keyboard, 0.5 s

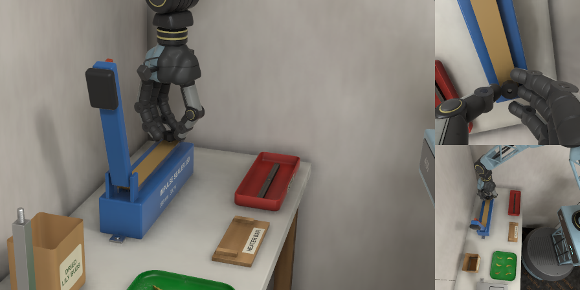R -76 497 1316, 0 100 -1, -83 1 56, 24, tips 0 -21 175, 30 13 176, 0 26 179, -30 13 176. Base. Camera 1428, 1 37 93, 100 -3 0

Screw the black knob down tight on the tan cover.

> a1 e53 x15
